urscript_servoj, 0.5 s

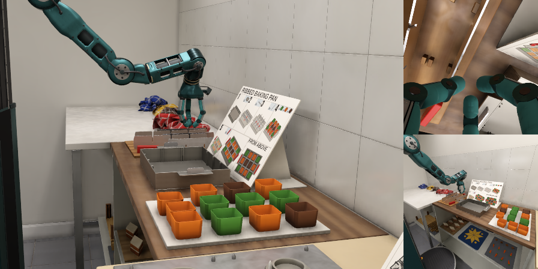R joints -12 38 68 36 -103 102, 560 149 122, 0 -9 -100, 16 -98 9, 17, tips 0 -17 152, 15 8 152, -15 8 152. Torso joints 788. Base. Camera 498 -1560 424, 6 98 -20, 100 -6 2
servoj([-0.2043, 0.6707, 1.1896, 0.6218, -1.7917, 1.7829])
rq_move(226)
set_thumb([0.000, -0.017, 0.152])
set_index([0.015, 0.008, 0.152])
set_middle([-0.015, 0.008, 0.152])
set_torso([0.788])
set_base([0.000, 0.000, 0.0000])

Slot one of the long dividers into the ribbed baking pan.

servoj([-0.4545, 0.6225, 1.2030, 0.6558, -1.6300, 1.9108])
